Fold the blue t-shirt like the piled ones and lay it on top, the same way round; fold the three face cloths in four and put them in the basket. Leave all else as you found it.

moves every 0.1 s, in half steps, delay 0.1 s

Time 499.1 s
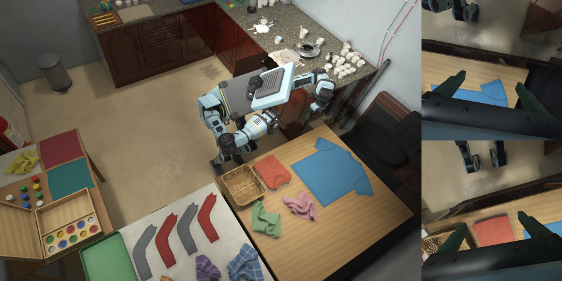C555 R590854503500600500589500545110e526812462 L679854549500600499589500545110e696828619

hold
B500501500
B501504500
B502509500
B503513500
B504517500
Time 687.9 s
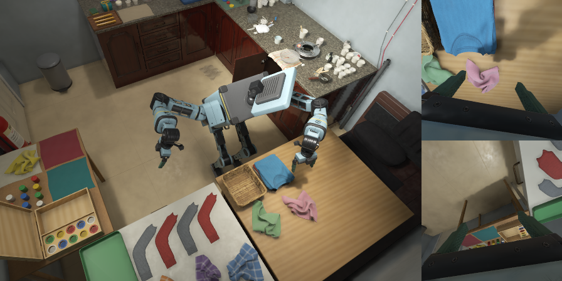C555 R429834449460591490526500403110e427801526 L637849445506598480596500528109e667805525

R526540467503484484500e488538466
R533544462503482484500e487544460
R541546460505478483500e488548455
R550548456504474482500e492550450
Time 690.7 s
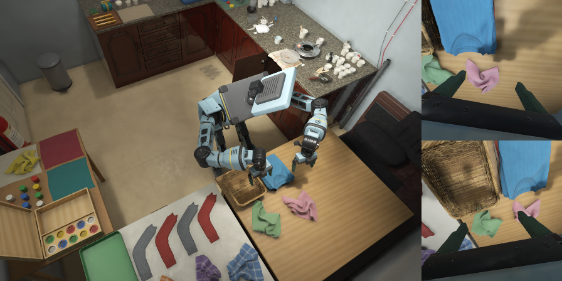C555 R576846424520597488588488546110e494822447 L637849445506598480596500528109e667805525

R524510502498510511500e536472504
R516510498498512511500e527476505
R512508498499510509500e523480504
R510506498498508507500e518484504
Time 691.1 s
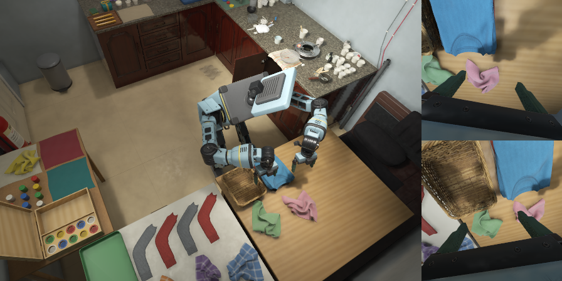C555 R581848425510598485592496540110e503816448 L637849445506598480596500528109e667805524

R508506497498506505500e516490503
Re509494501
R502502499499502503500
hold
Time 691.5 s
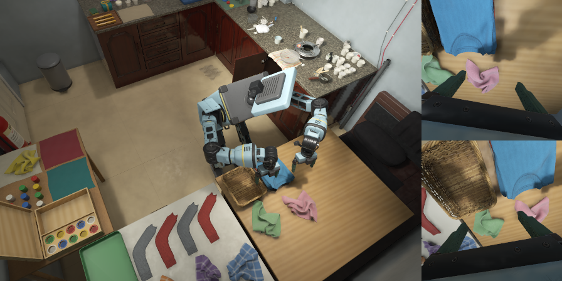C555 R583849424507598484593500537110e506813448 L637849445506598480596500528109e667805524

R500502500500500500500
hold
hold
B502501500
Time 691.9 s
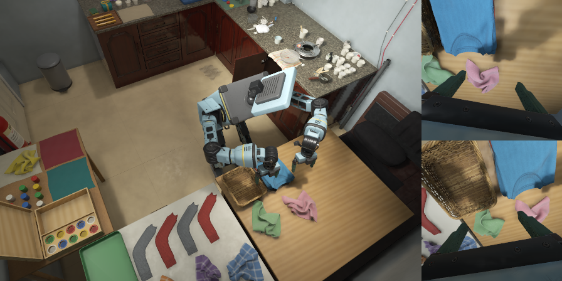C555 R583849424506598484593500536110e506813448 L637849445506598480596500528109e667805525

B510506500
B522511500
B528514500
B523511500
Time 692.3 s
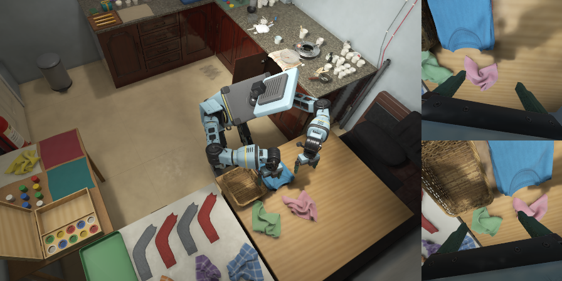C555 R588849421507598483593500537110e510813446 L642848441507598480596499528109e671805522

hold
hold
hold
hold
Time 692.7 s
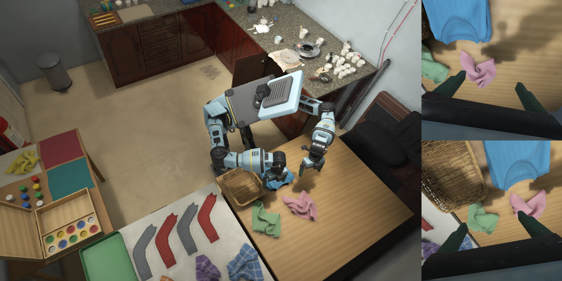C555 R591849418506598484593500536110e515813441 L646848438506598480596500528109e676805517

hold
hold
hold
hold
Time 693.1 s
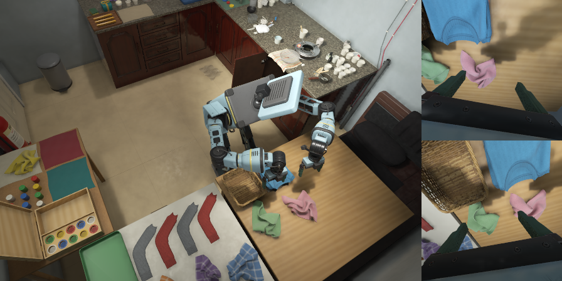C555 R591849418506598484593500536110e515813442 L646849438506598480596500528109e676805518

hold
R505502496500496500492 L504504499500504500493
R509504495500490500484 L506510498500508500487
R516510492501484502500 L509516497498514501500
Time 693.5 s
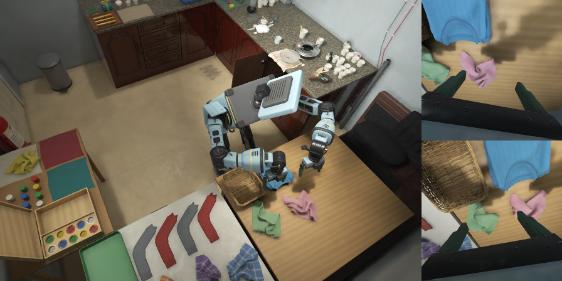C555 R592849417507598484592500539100e515813442 L646849438506598480596500526101e676805518

R522516490501478502492 L513522495497520499493
R527522488503472503500 L515528495497524499500
R529526487503470503493 L514534493498526501494
R531532491501468502500 L514536491496526501500
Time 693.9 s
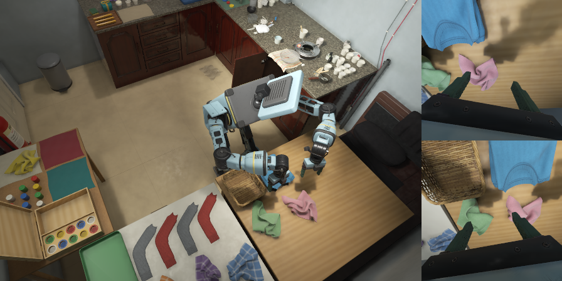C555 R597853415507599487584501554080e520815441 L649855436503597478599499511084e679809519

R531536493501468502492 L512540491496528499493
R530538495503468501500 L510540492497528499500
R530542495503468501492 L507542491497526499494
R529544498501468502500 L505544490496526499500e509522501
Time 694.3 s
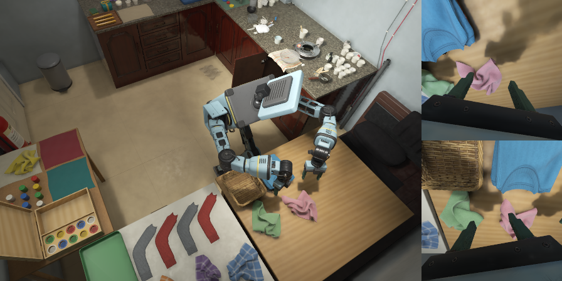C555 R604861414508599490568501573065e526820441 L652863435498597475600499491071e682815519

R529548502501468502492e524518502 L505544492496528499493
R530548506501470502500 L507546491498528501500
R529550509501470502492 L505548490498528501493
R529558511501468502500 L497552486497526499500
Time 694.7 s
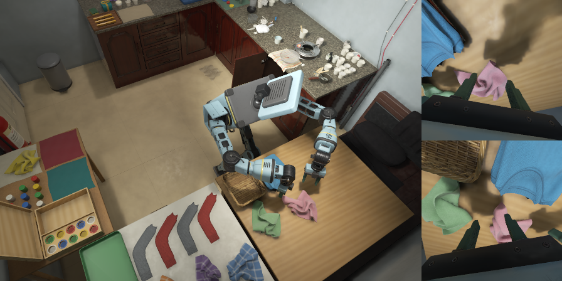C555 R610871414508599493549502587049e532825442 L653873432493596474595499470057e684820519

R529564511499468503493 L490552484499526498494
R529564511499472503500 L486550484499524498500
R525558510498476501492 L484546485499522498493
R518544508498482501500 L487536488499516498500
